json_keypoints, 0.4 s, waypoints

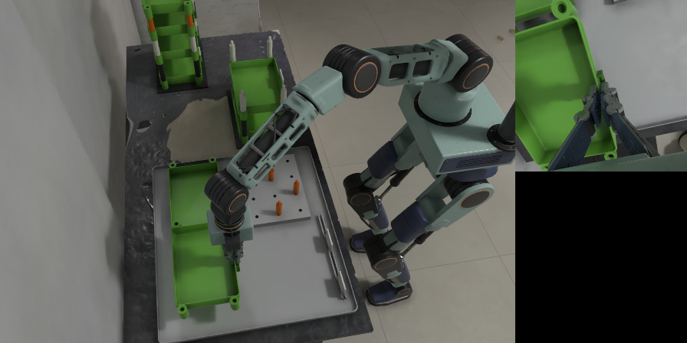R 638 276 100, 0 -1 -100, -100 0 0, 2. Base. Camera 653 800 1128, -9 -60 -80, -99 16 -1
{"arm": {"points": [637.8, 277.0, 219.8, 648.8, 275.6, 99.8, 626.6, 275.6, 99.8]}, "base": [0.0, 0.0, 0.000]}

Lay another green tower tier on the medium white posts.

{"arm": {"points": [589.9, 158.9, 314.3, 600.0, 157.6, 194.3, 580.0, 157.6, 194.3]}}
